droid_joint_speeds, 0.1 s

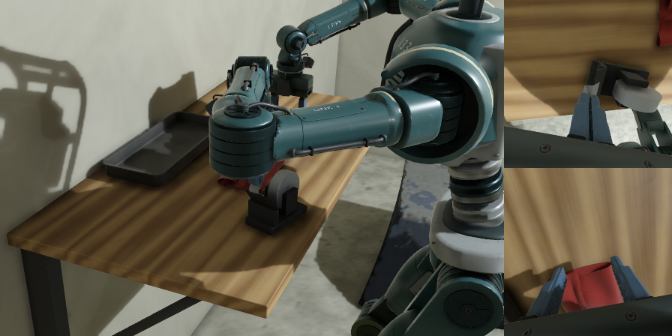R joints 103 57 -119 104 -87 71 -45, 447 -294 61, 0 0 -100, -100 1 0, 59. L joints 90 52 -91 126 92 -86 56, 352 164 125, -3 -7 -100, -30 -95 7, 1. Torso joints 423. Base. Camera -41 1168 683, 33 -83 -45, -92 -38 2

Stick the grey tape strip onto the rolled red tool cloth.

[0.00, 0.00, 0.00, -0.01, 0.00, 0.00, -0.02, 0.46, 0.17, -0.86, -0.23, -0.04, -0.25, -0.66, 0.82, 1.00, 0.000, 0.000, 0.000, 0.00]
